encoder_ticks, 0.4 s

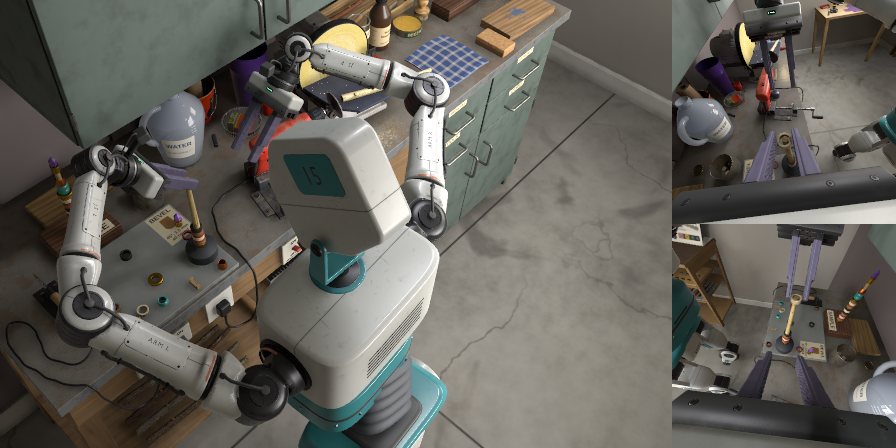R joints 117 58 -99 87 -43 79 125, 488 -194 257, 6 66 -75, 100 -8 0, 44. L joints 115 25 -100 73 -34 67 -53, 514 -36 275, -6 -71 -71, -100 9 0, 28. Torso joints 350. Base. Camera -377 598 1436, 38 -50 -78, -78 -63 2
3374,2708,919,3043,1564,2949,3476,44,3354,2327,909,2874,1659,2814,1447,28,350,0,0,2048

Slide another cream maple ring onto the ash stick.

3374,2708,919,3043,1564,2949,3476,44,3276,2354,889,2945,1612,2725,1422,0,350,0,0,2048
